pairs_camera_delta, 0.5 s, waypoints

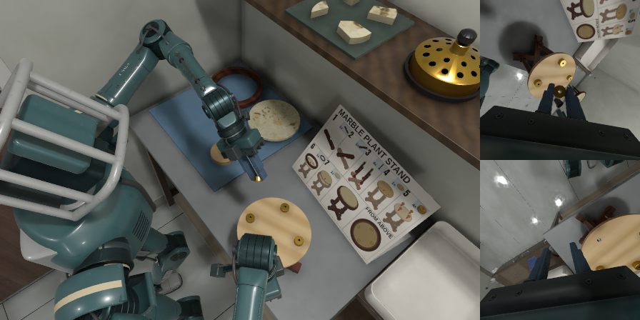R 56 285 766, 13 58 80, -29 -75 59, 38. L 45 37 866, 46 80 38, 73 -9 -68, 22. Base. Camera 1073, -1 -56 -83

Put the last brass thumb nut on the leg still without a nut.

R: position x=-26 y=+34 z=-26 rotation rx=-0.6 ry=-21.0 rz=-17.1 | L: position x=-12 y=+104 z=-35 rotation rx=+29.6 ry=+48.8 rz=+22.4 grip=-22 | base forward=+0 left=+0 turn_left=+0.0
